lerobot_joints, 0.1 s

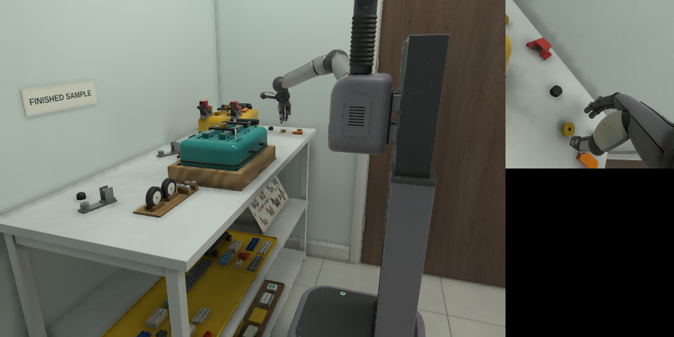R joints 144 61 3 71 -94 -61 92, 443 -604 822, 0 0 -100, 0 -100 0, 43, tips 12 12 104, 20 67 105, 5 67 105, -8 34 55. Torso joints 635. Base. Camera -39 1100 1153, 34 -89 -31, -94 -35 -1
{"j1.pos": 143.5, "j2.pos": 61.3, "j3.pos": 3.0, "j4.pos": 70.6, "j5.pos": -94.3, "j6.pos": -61.4, "j7.pos": 91.6, "grip.pos": 54, "thumb_x.pos": 12.4, "thumb_y.pos": 11.5, "thumb_z.pos": 104.2, "index_x.pos": 19.7, "index_y.pos": 67.3, "index_z.pos": 105.5, "middle_x.pos": 5.3, "middle_y.pos": 67.4, "middle_z.pos": 105.1, "ring_x.pos": -8.2, "ring_y.pos": 33.8, "ring_z.pos": 55.4, "t1.pos": 635.3, "forward.pos": 0.0, "left.pos": 0.0, "turn_left.pos": 0.0}

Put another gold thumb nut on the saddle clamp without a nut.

{"j1.pos": 141.4, "j2.pos": 61.5, "j3.pos": 3.3, "j4.pos": 70.5, "j5.pos": -94.5, "j6.pos": -59.8, "j7.pos": 92.7, "grip.pos": 54, "thumb_x.pos": 12.6, "thumb_y.pos": 11.3, "thumb_z.pos": 104.2, "index_x.pos": 19.7, "index_y.pos": 67.4, "index_z.pos": 105.5, "middle_x.pos": 5.3, "middle_y.pos": 67.5, "middle_z.pos": 105.0, "ring_x.pos": -8.2, "ring_y.pos": 33.8, "ring_z.pos": 55.5, "t1.pos": 635.2, "forward.pos": 0.0, "left.pos": 0.1, "turn_left.pos": 0.0}
